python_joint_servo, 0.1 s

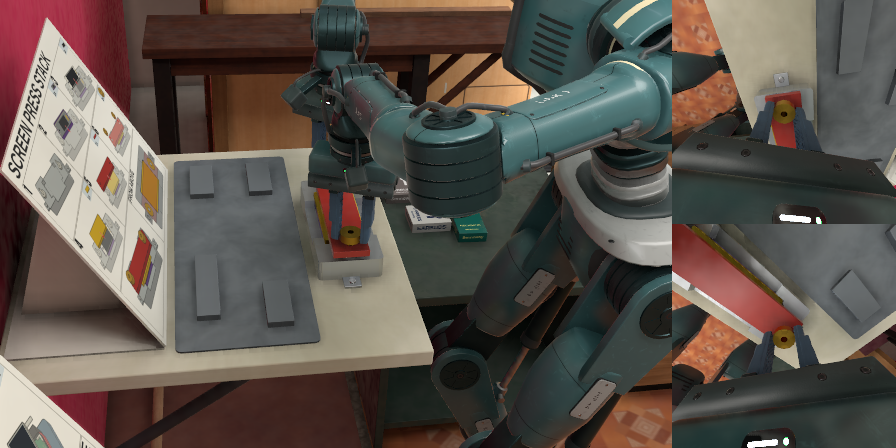R joints 79 34 -92 115 -102 86 -153, 377 -93 75, 1 0 -100, 82 -57 0, 28. L joints 88 31 -103 115 82 -78 155, 370 82 68, 0 0 -100, 94 -34 0, 28. Torso joints 431. Base. Camera 529 1063 759, -12 -82 -57, -99 12 3
right.servo_j([1.380, 0.597, -1.603, 2.011, -1.780, 1.507, -2.677])
right.gripper.move(0.028)
left.servo_j([1.535, 0.538, -1.802, 2.006, 1.435, -1.362, 2.708])
left.gripper.move(0.028)
torso.move(0.431)
base.move(0.000, 0.000, 0.000)

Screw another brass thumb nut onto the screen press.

right.servo_j([1.369, 0.596, -1.611, 2.006, -1.793, 1.499, -2.678])
right.gripper.move(0.019)
left.servo_j([1.532, 0.538, -1.804, 2.006, 1.432, -1.359, 2.708])
left.gripper.move(0.019)
